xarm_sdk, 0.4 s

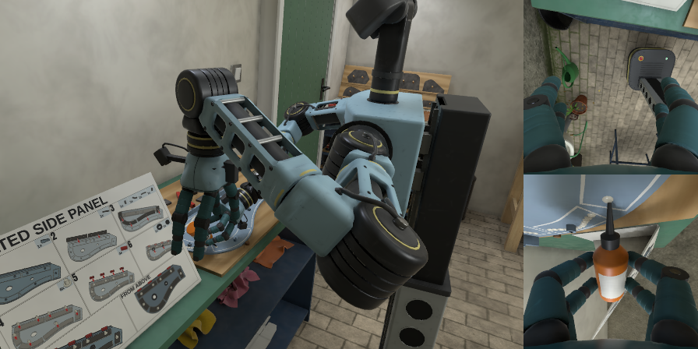R 452 111 899, 44 78 -44, -87 49 0, 29, tips 19 -23 130, 19 23 131, -19 23 131, -19 -23 131. L 272 411 1123, 0 0 -100, 0 -100 0, 112, tips 19 66 131, 19 -66 131, -19 -66 131, -19 66 131. Base. Camera 16 884 1444, 31 -87 -38, -93 -35 5
right.set_servo_cartesian([452.3, 111.2, 899.2, 180.0, 64.0, -119.5])
right.set_gripper_position(223)
right.move_thumb(18.7, -22.7, 130.2)
right.move_index(18.6, 22.8, 130.6)
right.move_middle(-18.6, 23.5, 130.7)
right.move_ring(-18.6, -22.6, 130.6)
left.set_servo_cartesian([272.1, 410.5, 1123.1, 180.0, 0.1, 0.0])
left.set_gripper_position(850)
left.move_thumb(18.6, 66.1, 131.0)
left.move_index(18.6, -66.1, 131.1)
left.move_middle(-18.6, -66.1, 131.1)
left.move_ring(-18.6, 66.1, 131.0)
base.move(0.0, 0.0, 0.0)

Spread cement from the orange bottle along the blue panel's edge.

right.set_servo_cartesian([432.3, 82.0, 898.4, 179.9, 64.1, -119.5])
right.set_gripper_position(108)
right.move_thumb(18.6, -1.6, 122.1)
right.move_index(18.6, -13.8, 111.2)
right.move_middle(-18.6, -13.0, 111.6)
right.move_ring(-18.6, 13.3, 110.7)
left.set_servo_cartesian([272.2, 410.6, 1123.0, 180.0, 0.2, 0.0])
base.move(-0.1, 0.0, 0.0)
